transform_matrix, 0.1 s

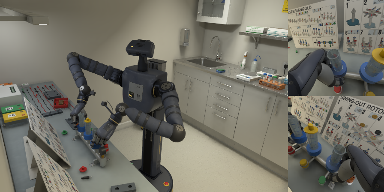R 502 -90 102, -1 40 -92, 100 0 -1, 42, tips 15 7 125, 15 86 125, 7 43 74, -10 40 66, -22 40 59. L 559 115 103, 9 -40 -91, -97 -23 0, 43, tips 15 -7 124, 15 -86 125, 6 -44 74, -10 -40 66, -22 -39 58. Base. Camera 1217 929 793, -73 -57 -38, -63 78 4
right matrix: 0.003 1.000 -0.006 0.502 0.919 0.000 0.395 -0.090 0.395 -0.007 -0.919 0.102; gripper: 0.042; thumb: 0.015 0.007 0.125; index: 0.015 0.086 0.125; middle: 0.007 0.043 0.074; ring: -0.010 0.040 0.066; little: -0.022 0.040 0.059
left matrix: 0.208 -0.974 0.091 0.559 -0.890 -0.227 -0.396 0.115 0.407 0.001 -0.914 0.103; gripper: 0.043; thumb: 0.015 -0.007 0.124; index: 0.015 -0.086 0.125; middle: 0.006 -0.044 0.074; ring: -0.010 -0.040 0.066; little: -0.022 -0.039 0.058
base: 0.000 0.000 0.000

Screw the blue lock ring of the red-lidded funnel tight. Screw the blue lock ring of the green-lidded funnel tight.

right matrix: -0.243 0.964 -0.111 0.506 0.883 0.267 0.387 -0.089 0.403 -0.004 -0.915 0.103; gripper: 0.032; thumb: 0.015 0.016 0.125; index: 0.015 0.081 0.125; middle: 0.007 0.043 0.073; little: -0.021 0.040 0.059
left matrix: 0.445 -0.874 0.197 0.559 -0.798 -0.487 -0.356 0.115 0.407 0.001 -0.914 0.103; gripper: 0.036; thumb: 0.015 -0.012 0.124; index: 0.015 -0.081 0.125; ring: -0.010 -0.041 0.066; little: -0.021 -0.039 0.060
